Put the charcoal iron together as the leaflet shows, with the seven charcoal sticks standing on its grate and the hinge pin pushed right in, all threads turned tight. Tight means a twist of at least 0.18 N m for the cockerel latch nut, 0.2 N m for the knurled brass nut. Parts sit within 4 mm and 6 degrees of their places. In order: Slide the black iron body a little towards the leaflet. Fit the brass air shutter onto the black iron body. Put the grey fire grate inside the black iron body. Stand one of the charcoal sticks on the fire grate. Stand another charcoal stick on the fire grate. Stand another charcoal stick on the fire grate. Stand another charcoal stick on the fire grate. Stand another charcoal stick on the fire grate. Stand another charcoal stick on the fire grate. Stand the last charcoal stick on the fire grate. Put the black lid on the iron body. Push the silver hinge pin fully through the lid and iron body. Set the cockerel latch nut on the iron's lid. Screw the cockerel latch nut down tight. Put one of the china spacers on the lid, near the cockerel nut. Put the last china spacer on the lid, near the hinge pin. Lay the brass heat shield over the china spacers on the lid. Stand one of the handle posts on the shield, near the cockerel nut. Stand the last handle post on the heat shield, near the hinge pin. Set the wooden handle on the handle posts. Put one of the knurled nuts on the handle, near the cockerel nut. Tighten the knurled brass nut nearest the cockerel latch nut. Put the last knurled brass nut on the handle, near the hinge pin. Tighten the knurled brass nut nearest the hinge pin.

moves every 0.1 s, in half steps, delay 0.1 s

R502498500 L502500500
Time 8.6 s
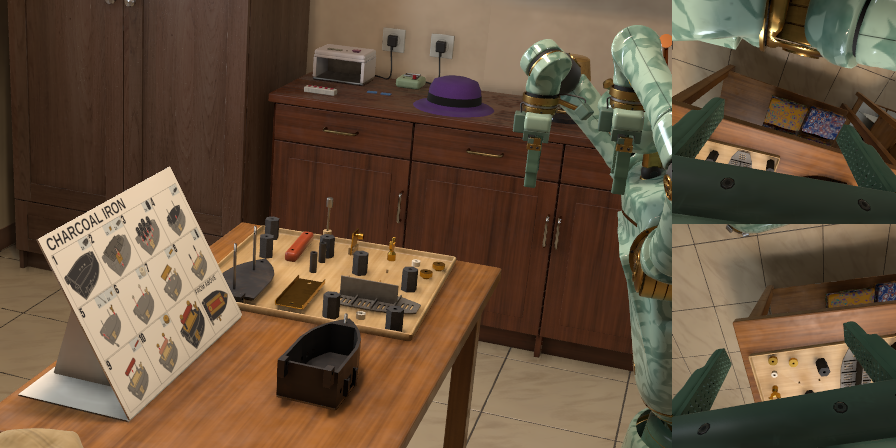C519 R601649765500600499478499403110e622611833 L624630703499600500478500402110e636608639

R502496500 L502496500
R504488500e506488498 L504488500e514486499
R504476498e512476497 L506478498e524472500
R506466498500500502500e516466495 L508468499500500502500e528462498
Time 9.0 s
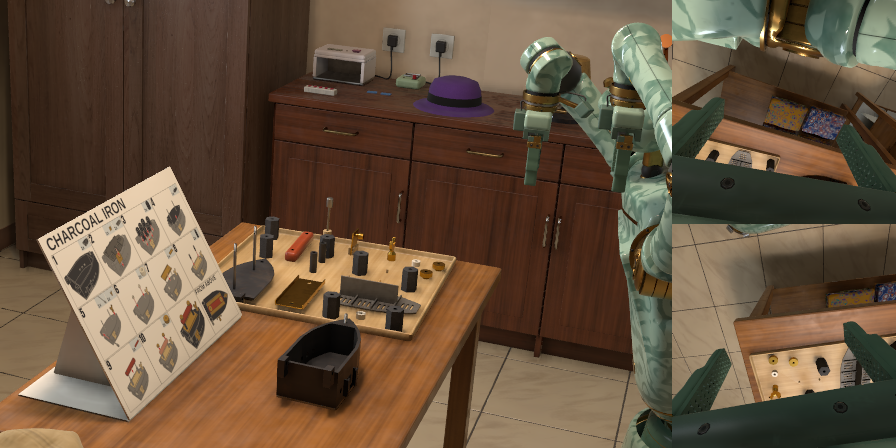C519 R601647765500600499478500403110e623610833 L624628703500600500478500402110e637607640

R504460498e518460495 L504460498e526454500
R502452500e521454493 L502450500e522450502
R504442500e525448490 L502442500e504452502
R504444500e523450490 L502446500e496454502
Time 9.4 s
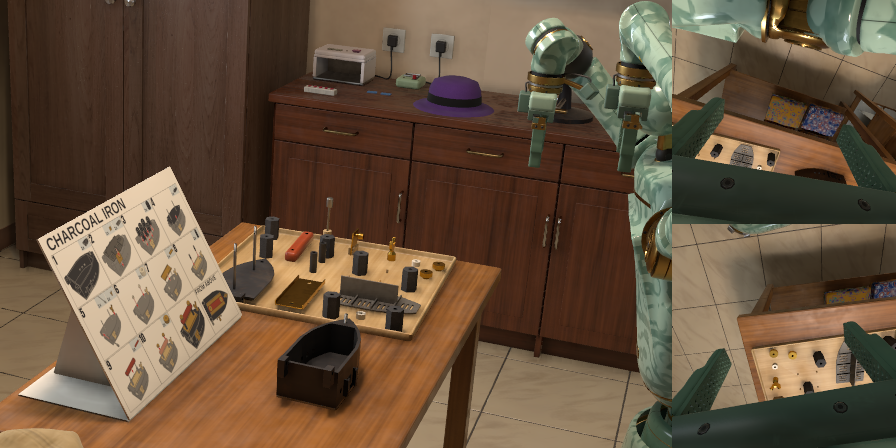C519 R602638765500600499478499403110e627601832 L625618703499600500478500402110e643598640

R502454500e519454491 L502454500e504456498
R500460500e517456493 L502458500e508456499
R500456500e519456493 L502458500500500502500e506456498
R502454500e519454491 L500456500e500458498
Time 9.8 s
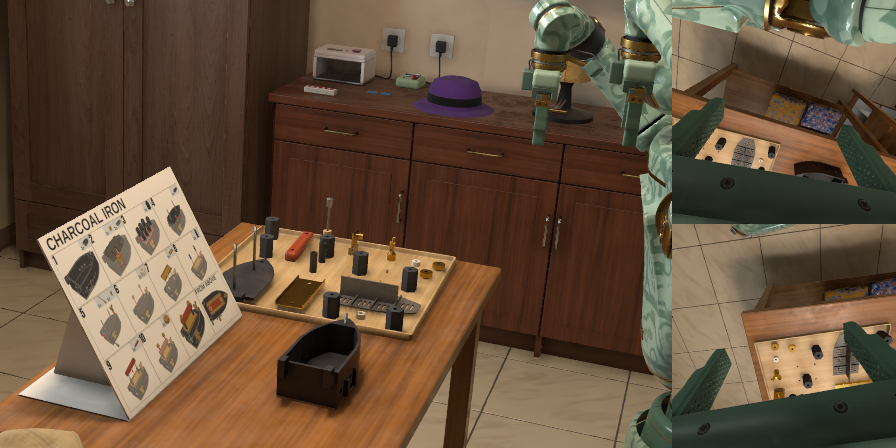C519 R602628765500600500478499403110e631591830 L626608703499600500478500402110e643588640

R502456500e517456491 L500454498e494460500
R500454500e517456491 L500454500e494460500
R500458500e515456491 L500458500e502458500
R500458500e515456491 L502458500e498460500
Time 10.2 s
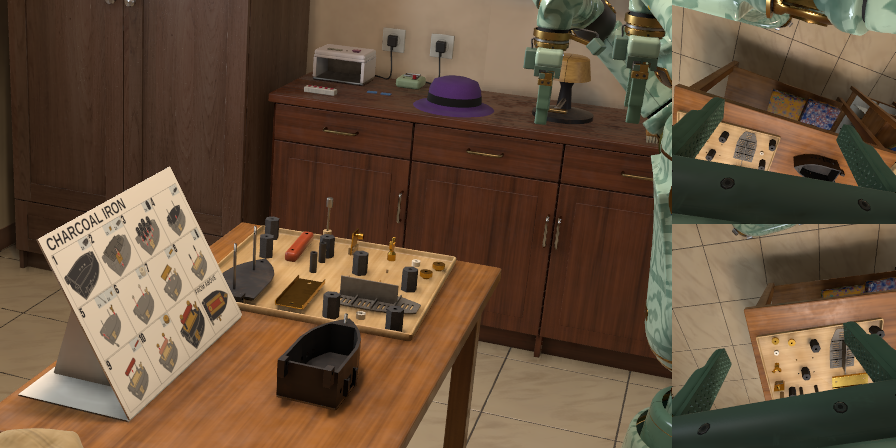C519 R602618765500600500478499403110e635581828 L625599703498600500478500402110e643579640

R500456500e515456491 L502456500e490464499
R500456500e515456491 L500456500e490462499
R500458500e515456493 L500458500e496462500
R502456500e515456493 L500456500e494464500
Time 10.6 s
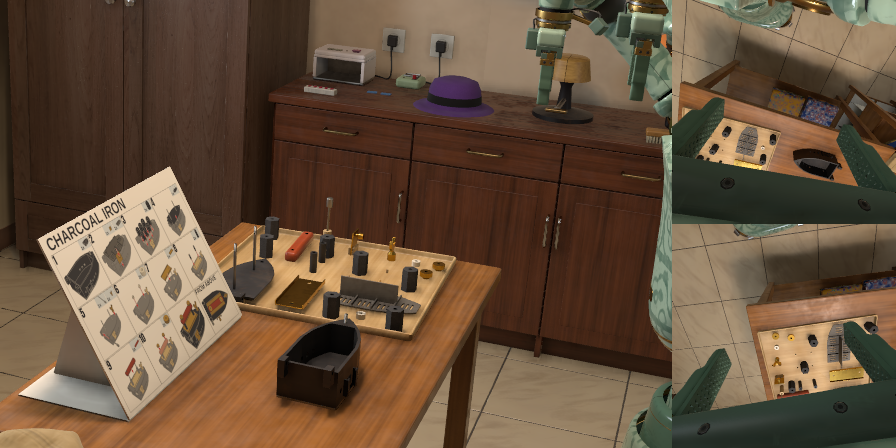C519 R602609765499600500478500403110e638571826 L625590703498600500478500402110e641570640

R502454500e513456491 L500454500502500500500e498460500
R500454500e513456491 L504452498e510456499
R498456500e513456491 L512448497502500502500e520452497
R500456500500500500500e513456491 L518446495500500504500e524452496
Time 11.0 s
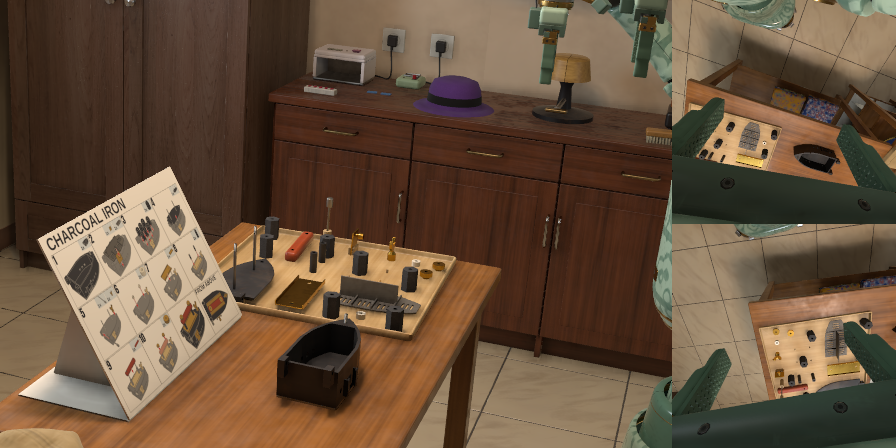C519 R602599765499600500478500403110e641562824 L626580703498600501478501402110e642561640

R500460500e511458493 L518452495500500504500e525452494
R498470502e506464496 L514462497500500504500e519458493
R498480502e504474498 L510474499e510472495
R498490502e502488498 L504486498e504488496
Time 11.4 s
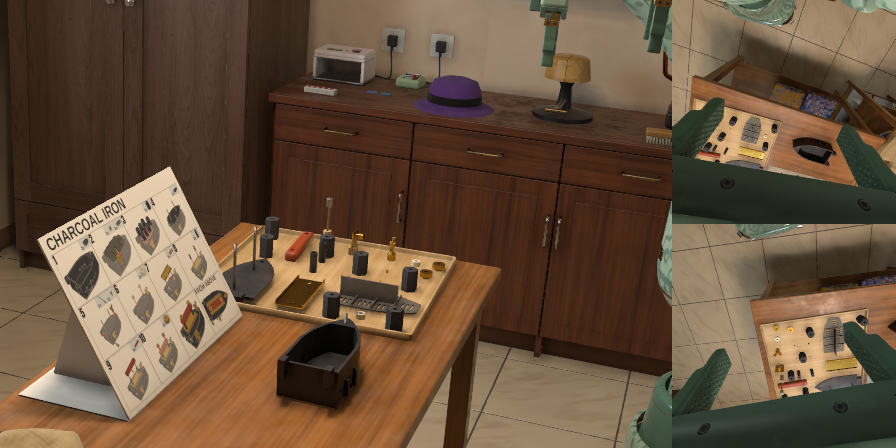C519 R601592765500600500478500403110e643553823 L629570702495600501478500402110e646551639

R498496500500500498500e500498498 Le502498498
Re500500498 L500498500
hold
R504498500
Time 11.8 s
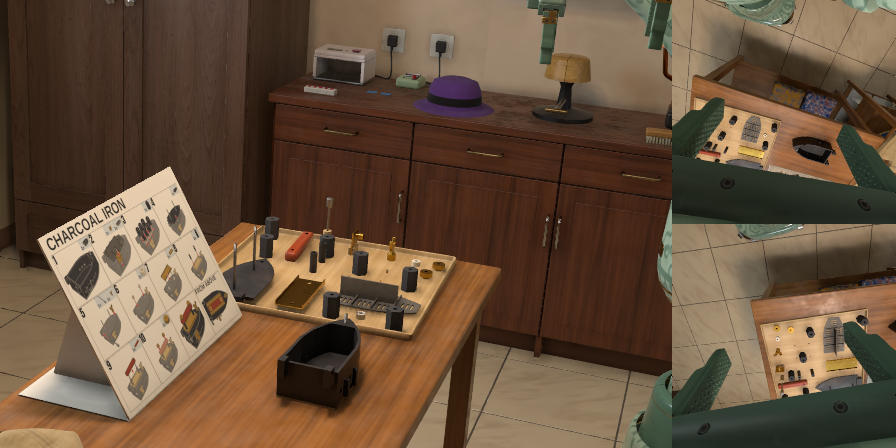C519 R601591765501600500478500403110e643552822 L629570702495600501478500402110e647549639

hold
B501501500
B503503501
B506506503
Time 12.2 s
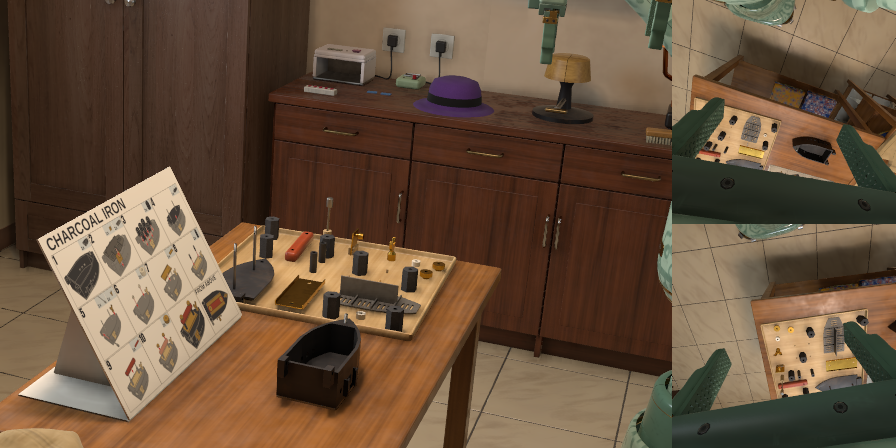C519 R601591765500600500478500403110e643551822 L629570702495600501478500402110e647549638

B508509504
B511512505
B514515507
B517518508
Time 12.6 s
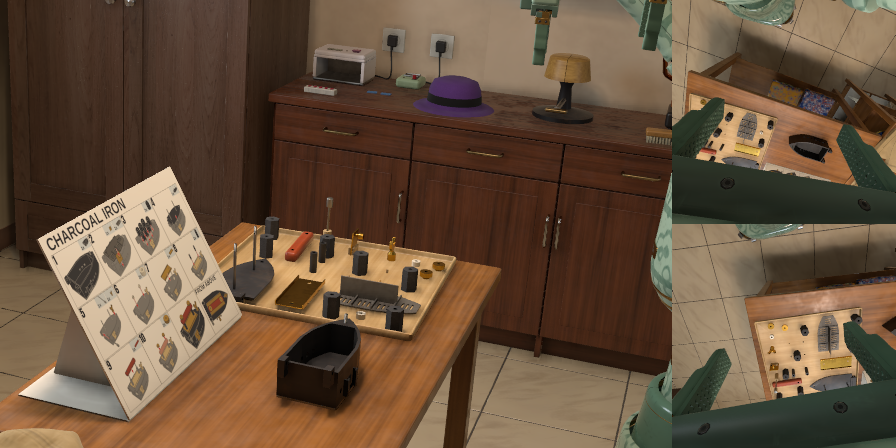C519 R596591760500600500479500402110e638551819 L625570697495600501480500402110e644549635

B519521508
B522523509
B524525511
B525527512
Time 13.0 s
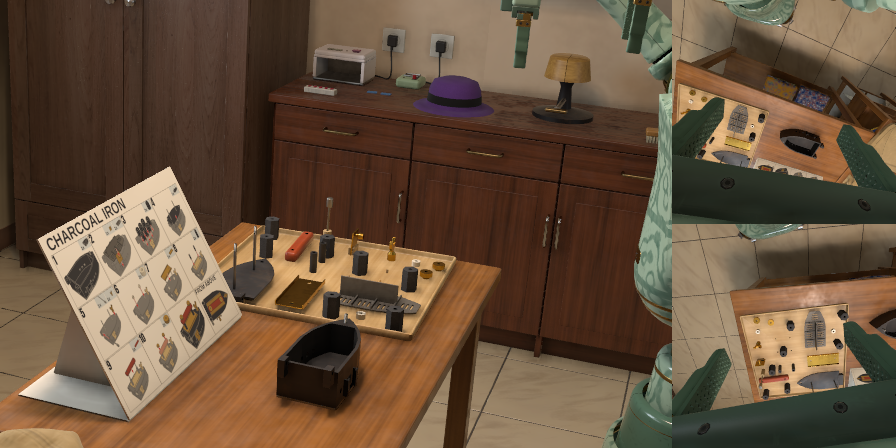C519 R585591750500600500482500402110e626551811 L616570688495600501482500402110e637549627

B526529512
B528530513
B529531513
B530532513
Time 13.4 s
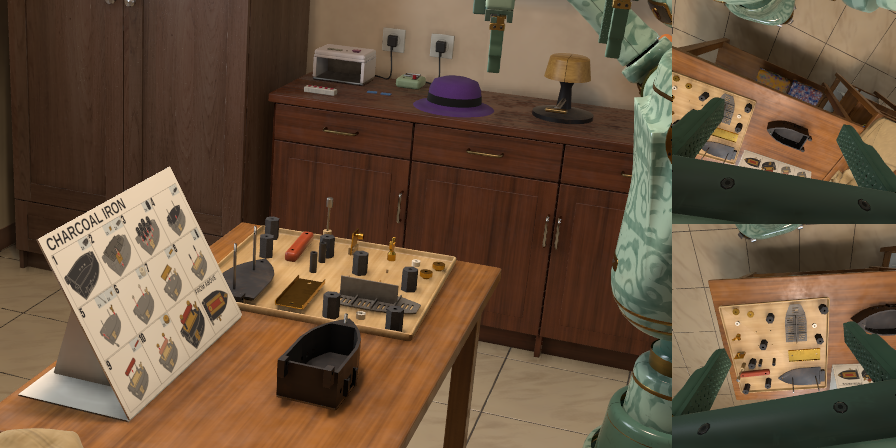C519 R571591736500600500485500401110e610551798 L604570675495600501486500401110e627549615

B530533514
B530533514
B530532514
B530532514
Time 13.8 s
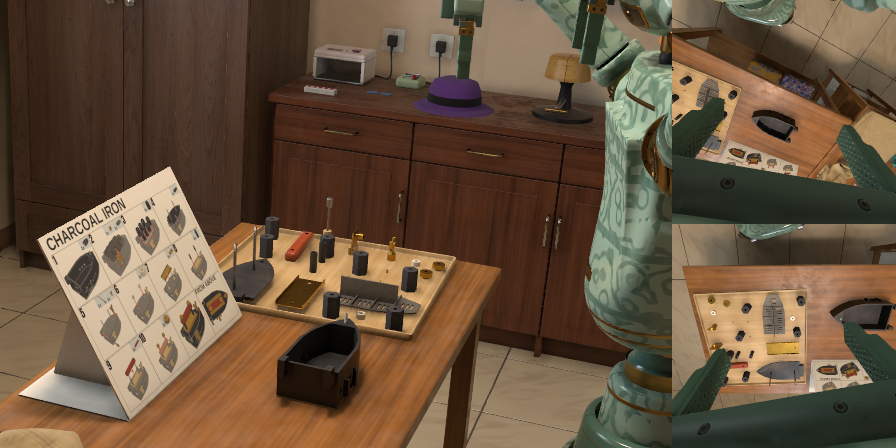C519 R555591719501600500489500401110e593551784 L591570660495600501490500401110e617549601

B529531513
B528530512
B527529512
B525527512
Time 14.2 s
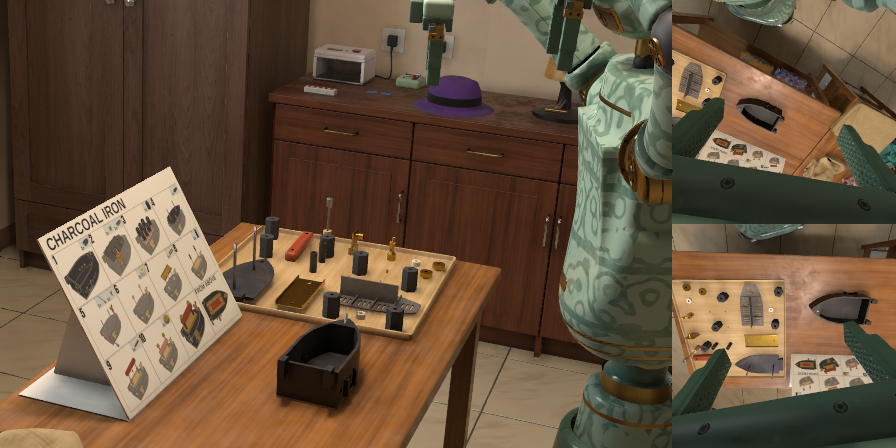C519 R541591703501600500493500400110e576551769 L580570646495600501494500400110e608549588

B524526511
B522523510
B519521509
B517518508
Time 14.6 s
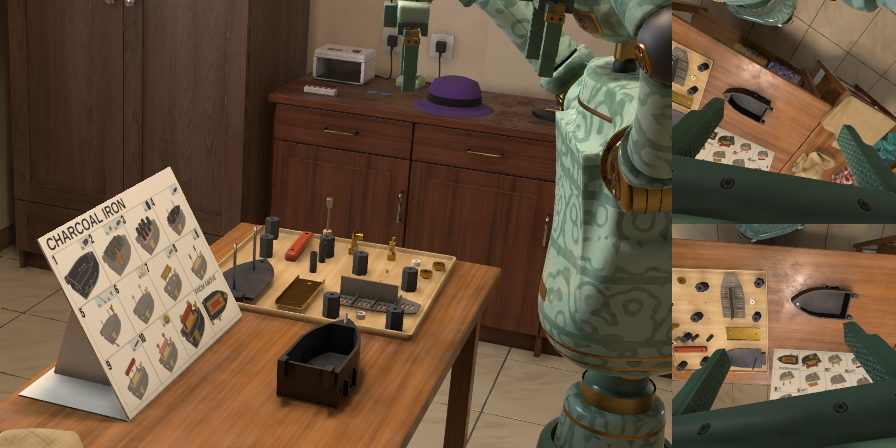C519 R531591690501600500496500400110e563551756 L571570633495600500497500400110e601549576

B515515506
B512513505
B509510504
B506506503
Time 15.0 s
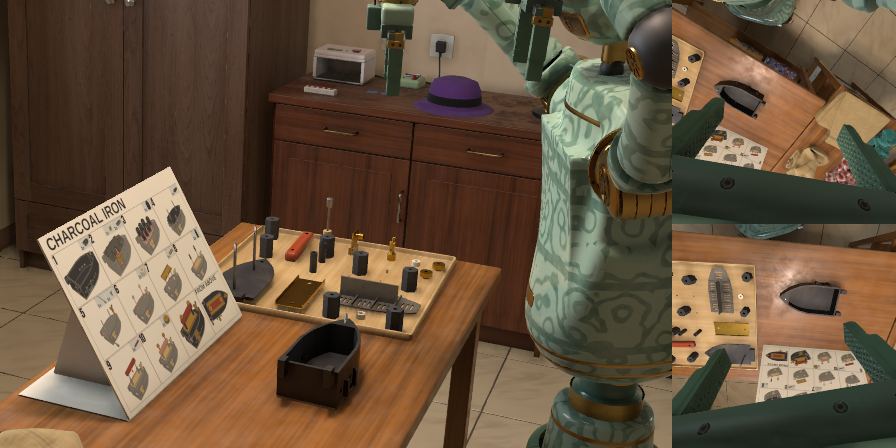C519 R525591682501600500498500400110e555551748 L566570626495600500499500400110e596549569

B503503502
hold
hold
hold
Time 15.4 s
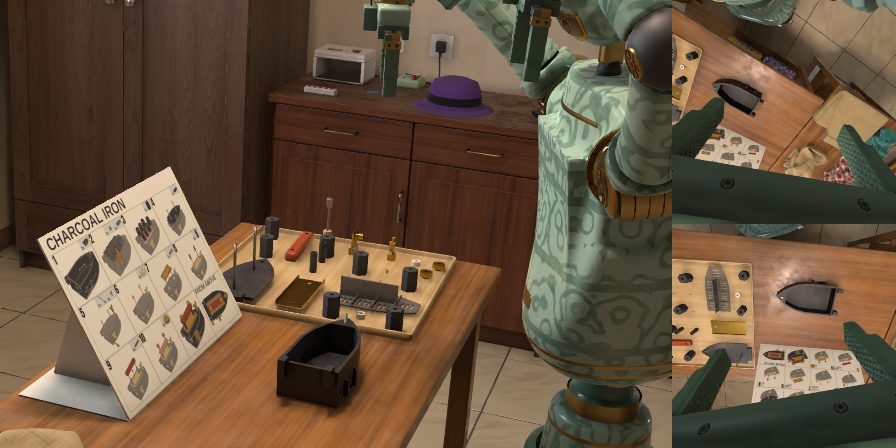C519 R524591681501600500499500400110e553551746 L565570625495600500499500400110e595549567

hold
E490503
E466509
E432518
E401527
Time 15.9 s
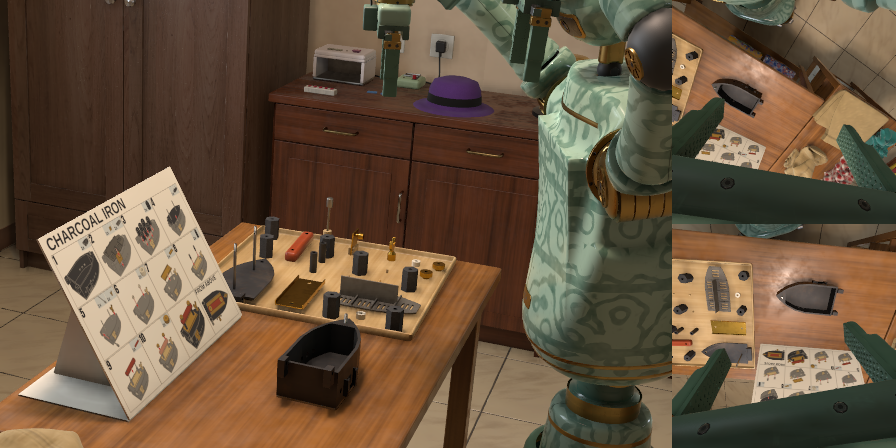C519 R524591681501600500499500400110e553551746 L565570625495600500499500400110e595549567

E382532
E381532
E398527
E431519
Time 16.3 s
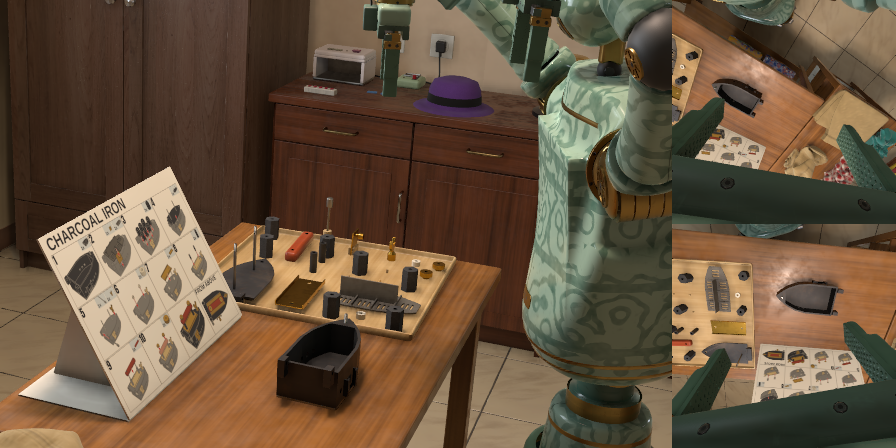C519 R524591681501600500499500400110e553551746 L565570625495600500499500400110e595549567

hold
hold
hold
hold
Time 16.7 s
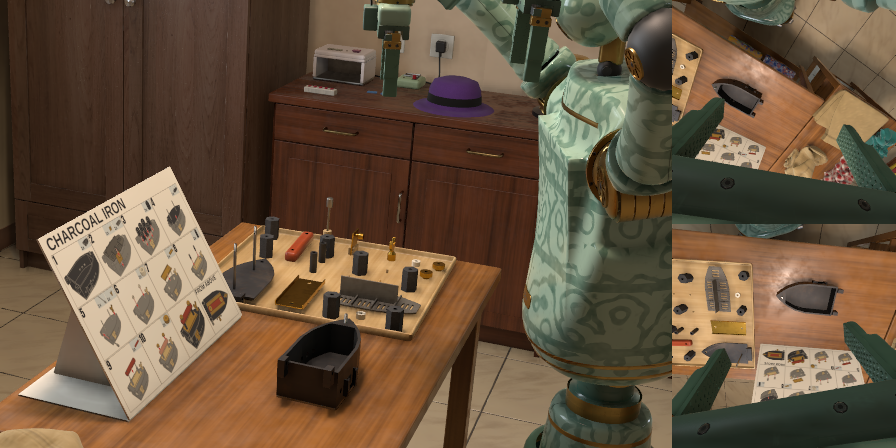C519 R524591681501600500499500400110e553551746 L565570625495600500499500400110e595549567

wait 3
R502500499
R503502496497500499500
R506504490494500496500
R509508482490502494500e494506501
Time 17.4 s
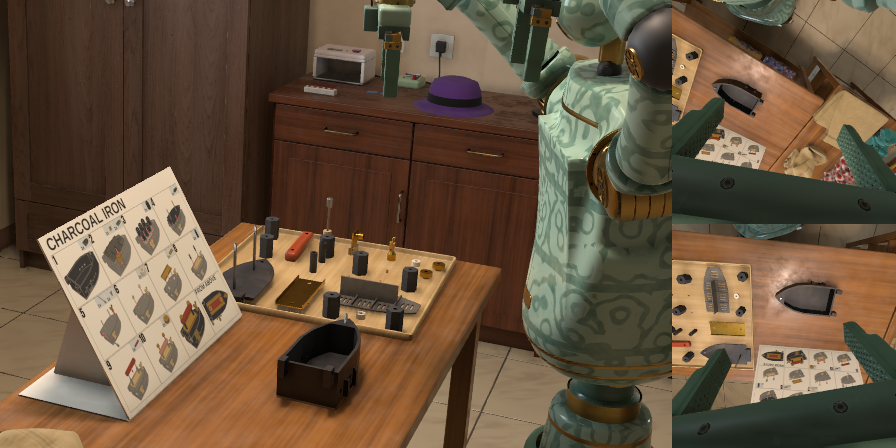C519 R524592680501600499499499400110e553552746 L565570625495600500499500400110e595549567

R512510474487504491500e494506501
R516510468482504486500e492510502
R521512461479506484500e487516504
R525512455475508481500e485520505
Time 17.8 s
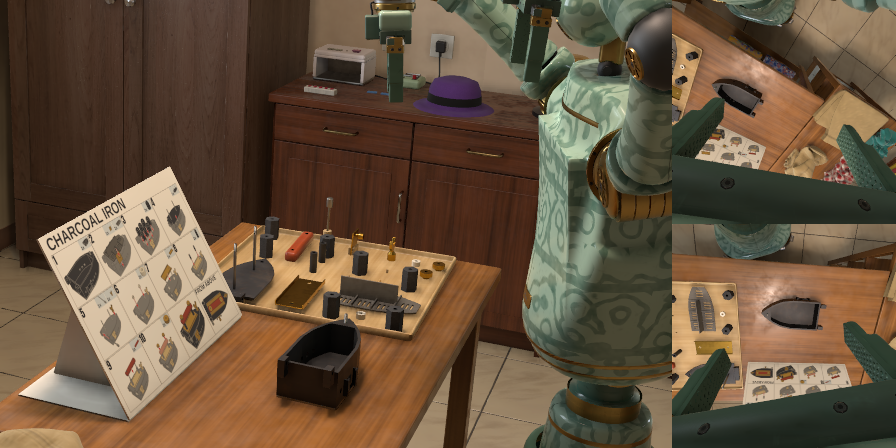C519 R527594674509599488495488401110e551553746 L565570625495600500499500400110e595549567

R530506448473510475500e483524506
R534502442467514469500e481526507
R538494435465518464500e479528508
R541484432464522457500e477534509
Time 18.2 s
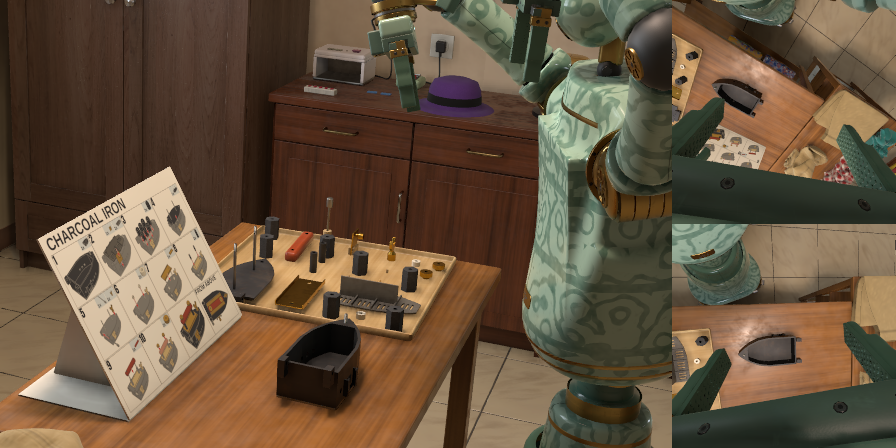C519 R533595662526590466482470406110e548558747 L565570625495600500499500400110e595549567

R541472429462528449500e477536509
R536458427461532441500e478538510
R527444432464536433500e477542511
R515432435466540423500e476546509
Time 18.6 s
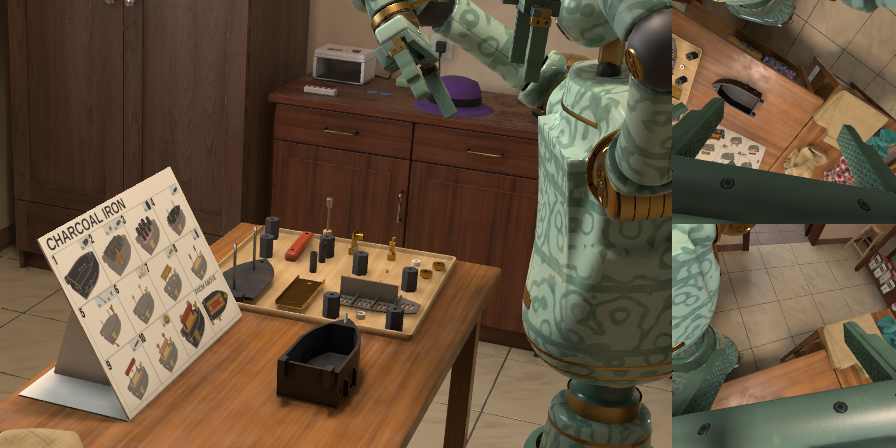C519 R541588647546563437449461423110e543565748 L565570625495600500499500400110e595549567

R501424442468542415500e477550511
R480418450470542406500e479550512
R457418461475544397500
R433428472481544387500
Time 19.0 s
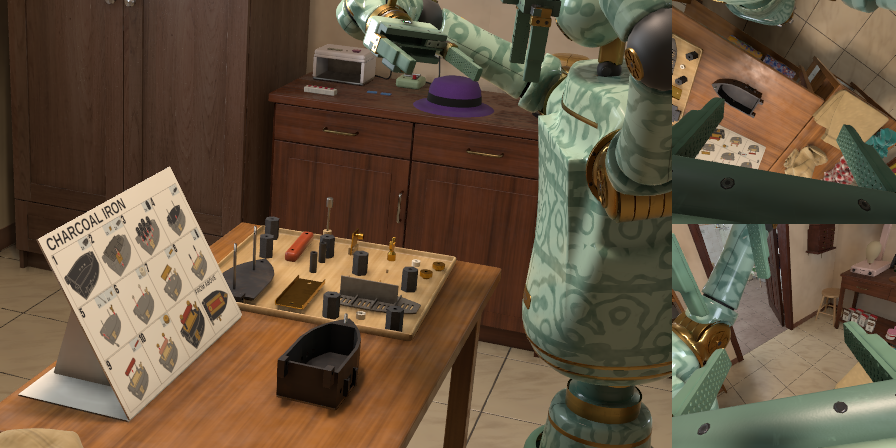C519 R539572635548515413413494451110e539574750 L565570625495600500499500400110e595549567

R412444482485540381500e482562513
R394468491489538375500e485558511
R381500497494536368500
R383540492501532364500
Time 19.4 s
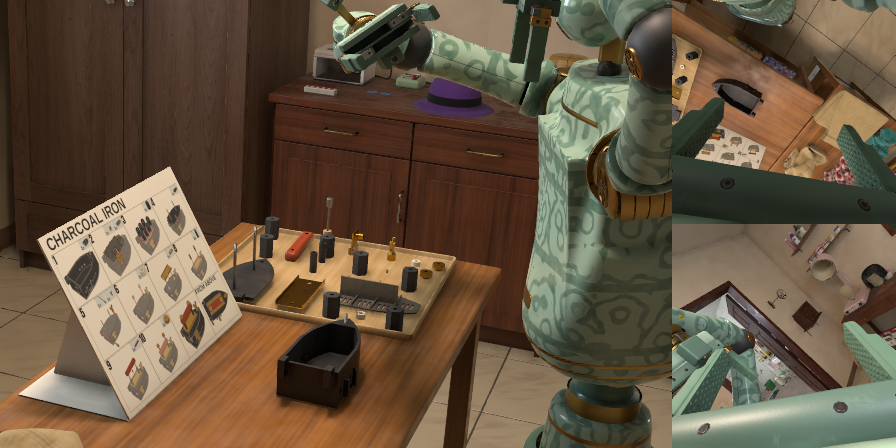C519 R520563631515478404430566474110e535585752 L565570625495600500499500400110e595549567

R402586476508530370500
R429624459516528377500
R458646454522526383500
R477662460525526386500
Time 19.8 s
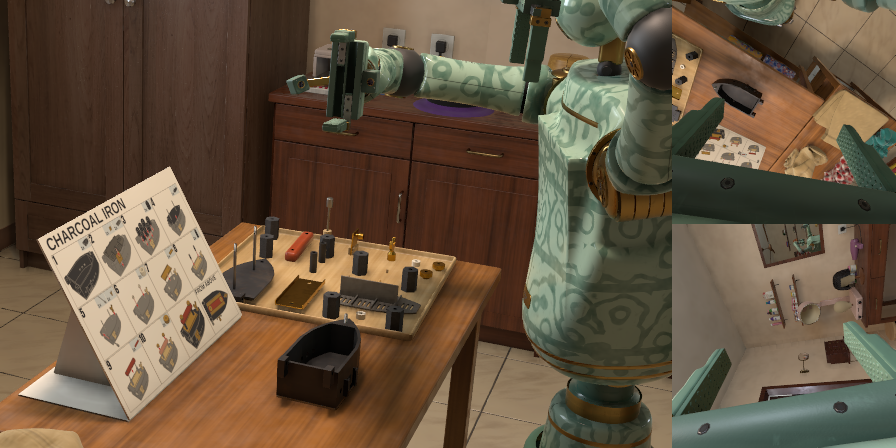C519 R501584626476491403510599489110e533598750 L565570625495600500499500400110e595549567

R482676476529532389500
R485690492532538391500
R496686511538540400500e502536459
R501658530542540416500e501518466
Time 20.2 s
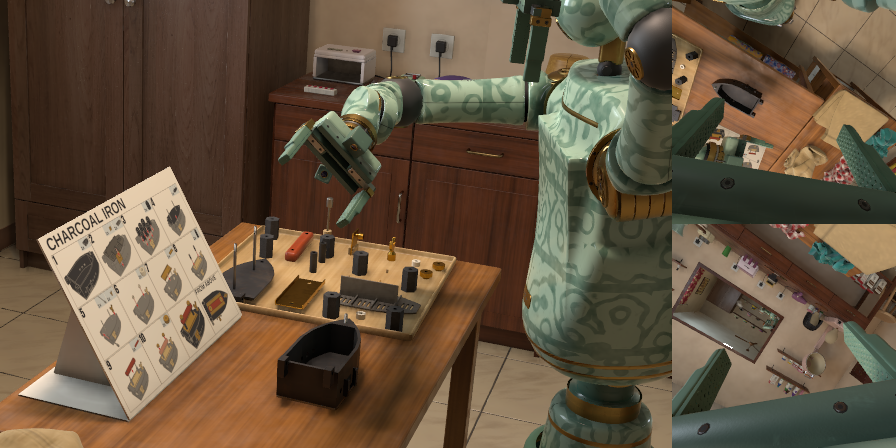C519 R498622622465537414578562495110e532610741 L565570625495600500499500400110e595549567

R499612549545538436500e500496473
R494572563546534452500e500480478
R497548568545530459500e499474480
R502536568543526464500e500474482
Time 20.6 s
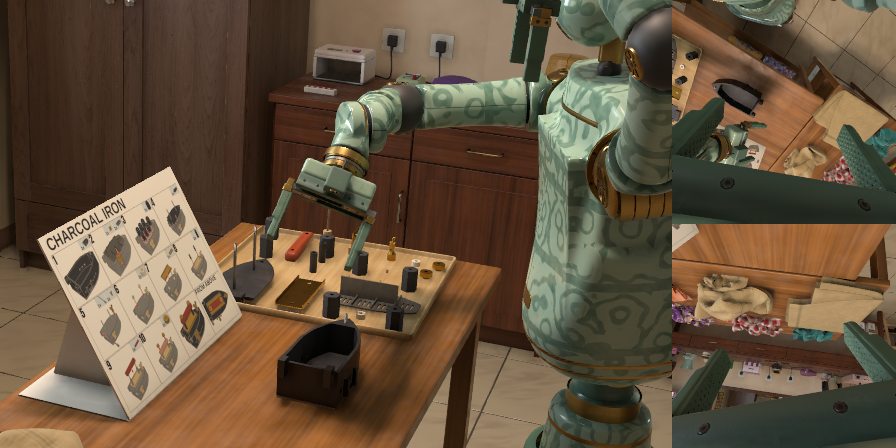C519 R498644633471576441596525484110e533611736 L565570625495600500499500400110e595549567

R507524565541522469500e500476482
R512512563538518473500e501476484
R515508559533516477500e500480487
R514500553530512479500e502482486
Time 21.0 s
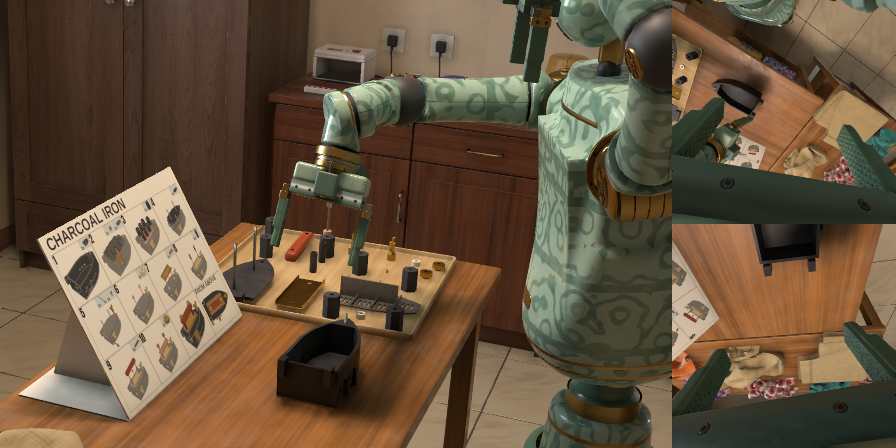C519 R500649647483594469596509474110e533607733 L565570625495600500499500400110e595549567

R514496549529510482500e502484486
R512492543526508485500e502484486
R509492538521506488500e501486493
R508488531517504490500e502486495
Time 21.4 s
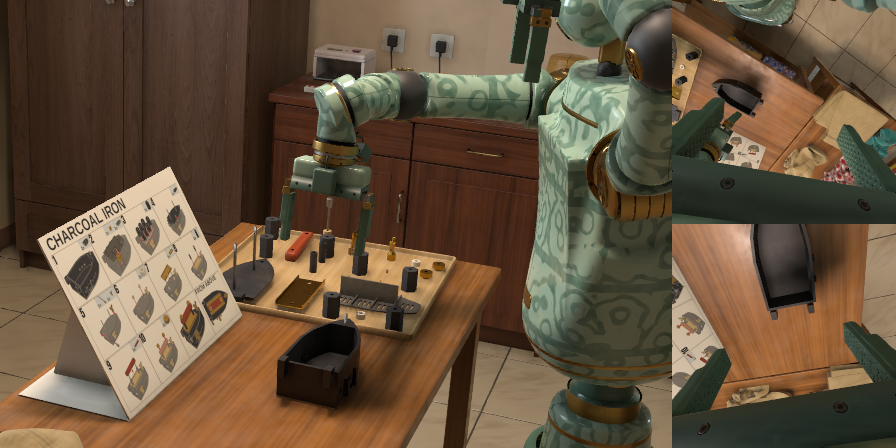C519 R503649656494599488595502468110e533604730 L565570625495600500499500400110e595549567

R508490525516502492500e503490492
R505490520513500494500e503492492
R504494513509500496500e502494495
R503496510505502497500e501496497
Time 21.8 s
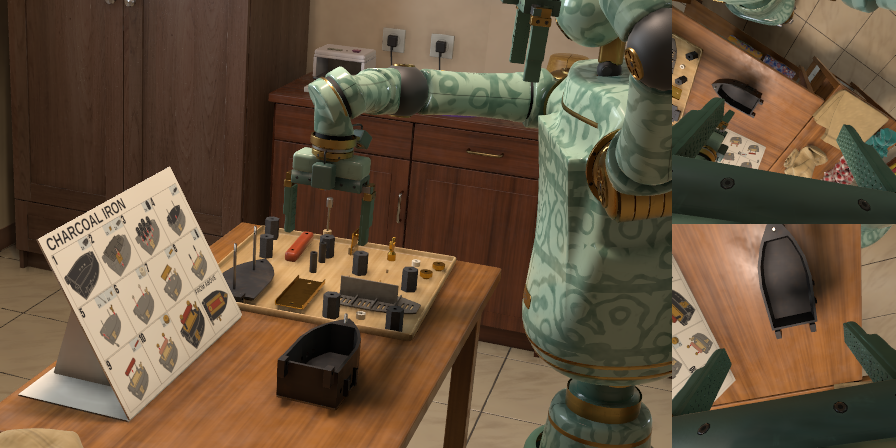C519 R504647661499600498594500467110e533602729 L565570625495600500499500400110e595549567

hold
hold
hold
R501506502
R501518502
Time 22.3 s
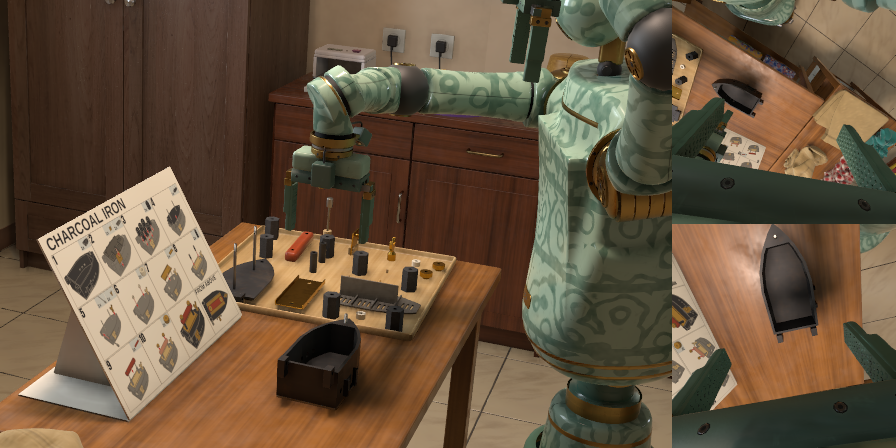C519 R504647662500600500594500466110e533601729 L565570625495600500499500400110e595549567

R500550500
R500582500
R500602500
R501606502
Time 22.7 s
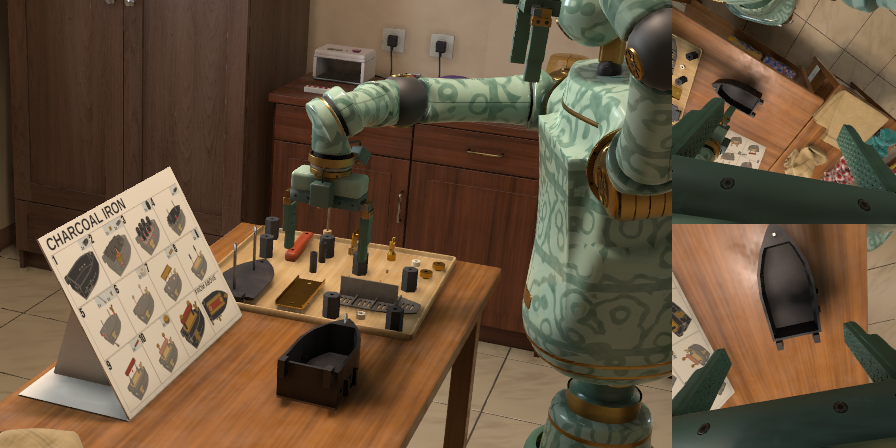C519 R504657662500600500594500466110e533608729 L565570625495600500499500400110e595549567

R501602502
R500592500
R502568499500498500500
R500544500
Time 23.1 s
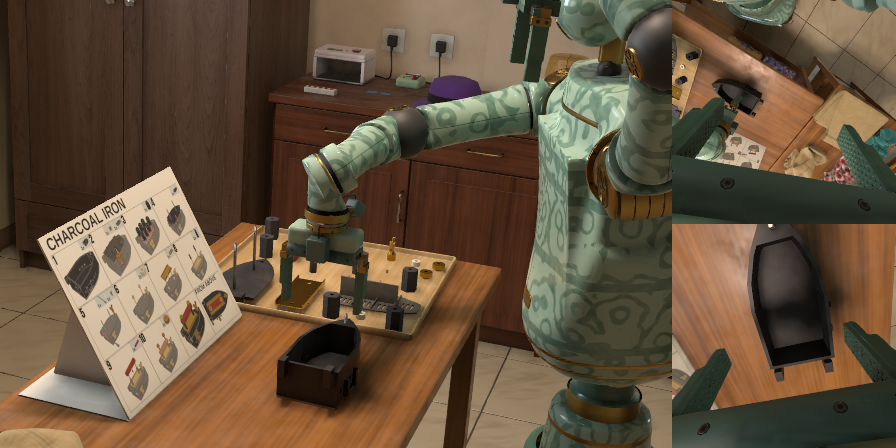C519 R504679662501600500594500466110e535622728 L565570625495600500499500400110e595549567

R500520500
hold
hold
hold
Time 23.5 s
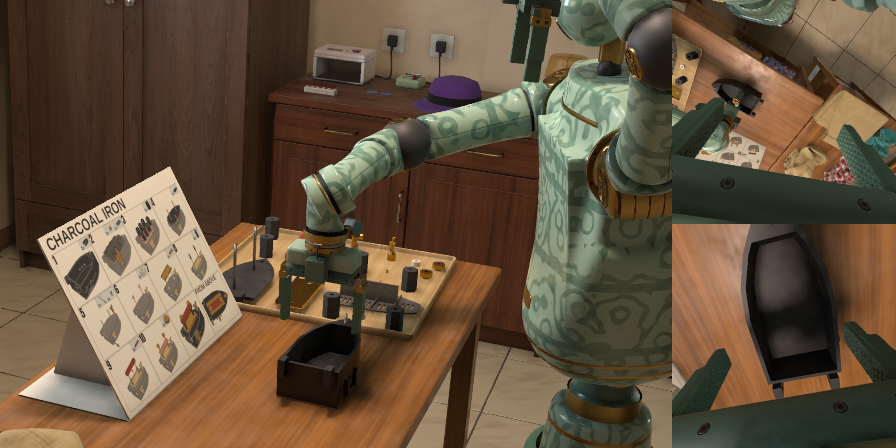C519 R504685662501600500594500467110e536625728 L565570625495600500499500400110e595549567

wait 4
R508514498
R513528496501502502500
R513536496
R510536497
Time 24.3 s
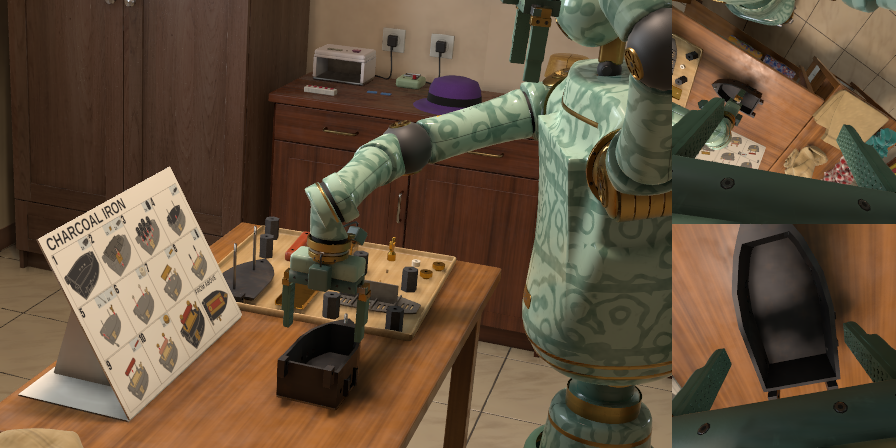C519 R506689662500600501594500466110e537627728 L565570625495600500499500400110e595549567

R506536499
R503534501
R501532502
R500528500
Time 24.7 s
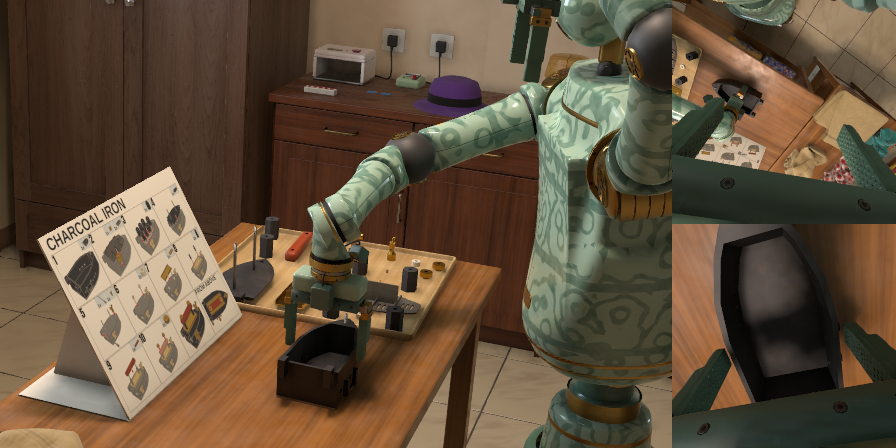C519 R507697662500600501594500466110e539631727 L565570625495600500499500400110e595549567

R500516500
hold
hold
hold
R500498500498500501475
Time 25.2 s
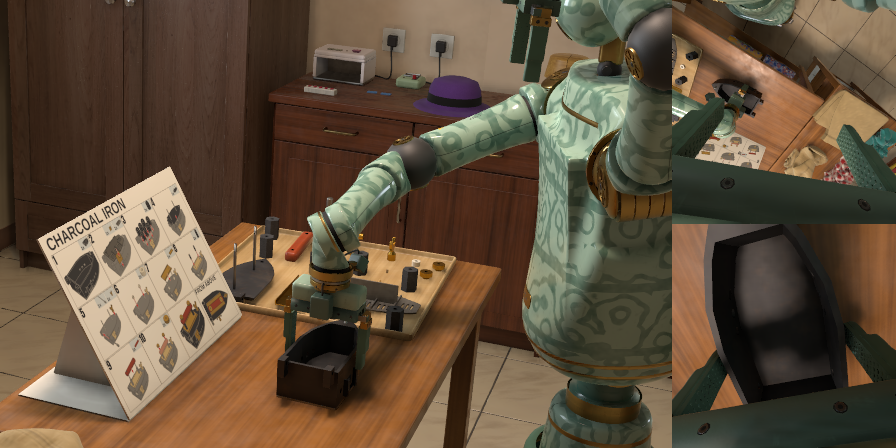C519 R507700662500600500594500466110e540633726 L565570625495600500499500400110e595549567

hold
R500498500500500500500
hold
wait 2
R495498513500488500500
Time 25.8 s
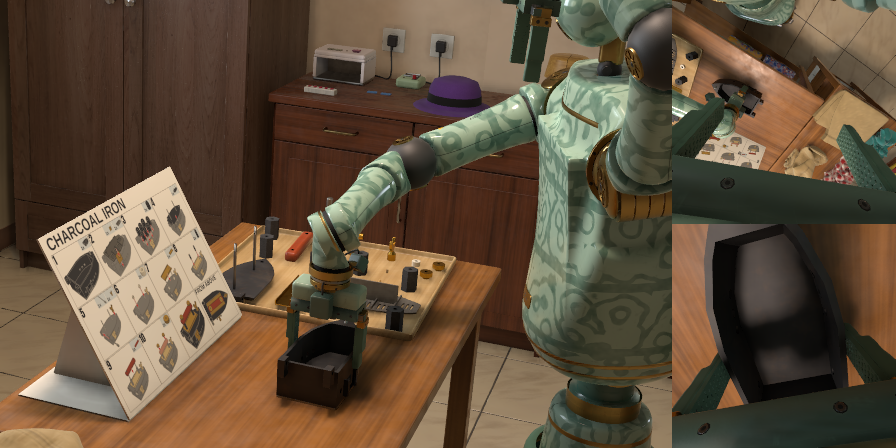C519 R507700662500600500594500466100e539633726 L565570625495600500499500400110e595549567

R488498526500476500500
R481496538500466500500
R480496541500464500500
R481496538503468501500
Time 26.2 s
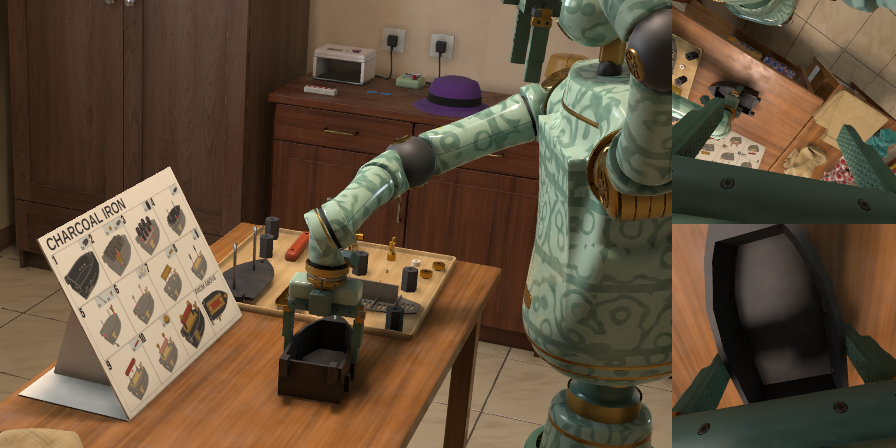C519 R505700665500600499598500481100e539634730 L565570625495600500499500400110e595549567

R484496532503474501500
R490496520501486502500
hold
hold
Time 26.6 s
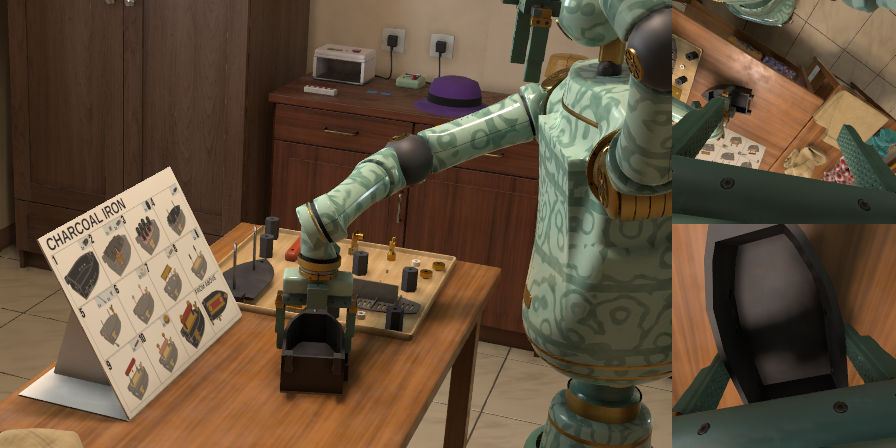C519 R502700671500600499600500500100e539634734 L565570625495600500499500400110e595549567

hold
R500498500500500500500
hold
R502498499
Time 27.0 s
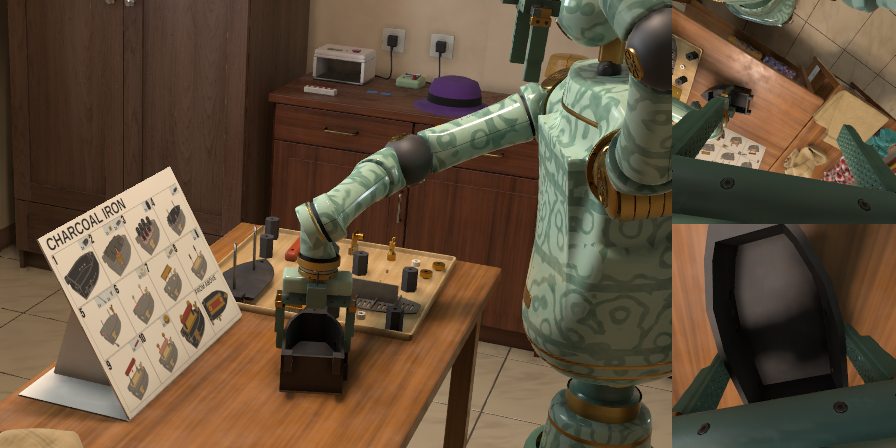C519 R502700671500600499600500500100e539634734 L565570625495600500499500400110e595549567

hold
R502498499500500500510
hold
hold
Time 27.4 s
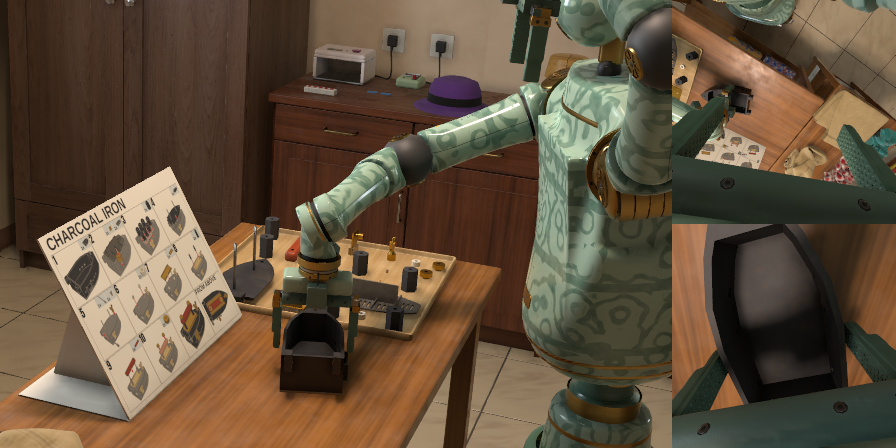C519 R502700671500600499600500499110e539634734 L565570625495600500499500400110e595549567

hold
R501492502
R499470503501498502500
R497442508501500502500
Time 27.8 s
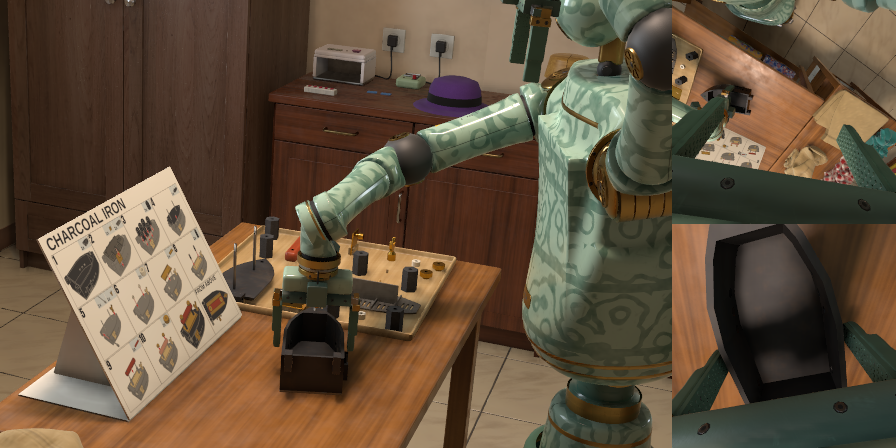C519 R502698671500600500600500500110e538634734 L565570625495600500499500400110e595549567

R501414517500506500500
R508412540500516500500
R514442580500530500500
R519478609499542498460
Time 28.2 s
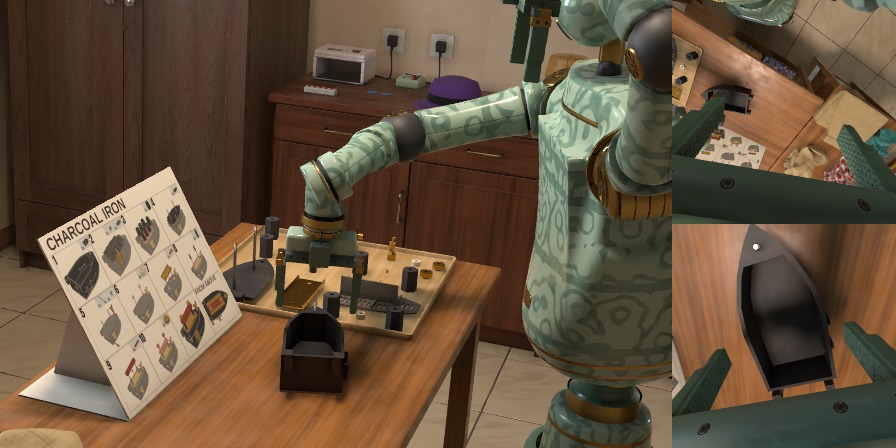C519 R503682677499600500600501492110e535626741 L565570625495600500499500400110e595549567

R521500623499548498460
R520510626499548498460
R520512626501548497460
R521512623501548497473
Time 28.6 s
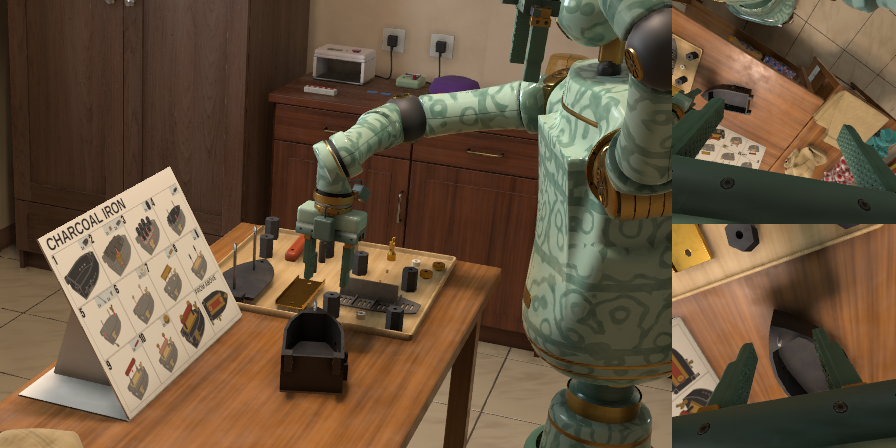C519 R506682703498600499591501459040e539623766 L565570625495600500499500400110e595549567

R522512625499548498500
R520514626499550498500
R520514626500550500500
R520512626500548500500
